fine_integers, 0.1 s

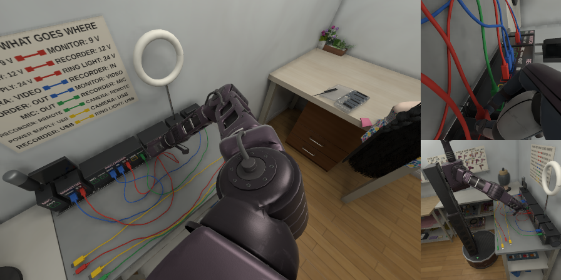R 528 -300 58, 61 -15 -78, 30 95 5, 1, tips 13 30 104, 13 49 105, 6 38 54, -8 35 48, -18 35 44. Base. Head -59 52. Camera 87 -68 698, 31 -53 -79, -86 -51 0
52842,-30029,5751,3909,24365,-666,94,1297,2995,10419,1328,4916,10548,570,3782,5369,-840,3548,4826,-1811,3469,4362,0,0,0,-10383,9083

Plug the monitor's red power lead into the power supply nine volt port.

53371,-30248,5846,3920,24345,-676,21,1584,5838,9035,1949,2177,9053,567,3790,5325,-841,3621,4747,-1811,3469,4262,-5,2,-1,-10374,9084
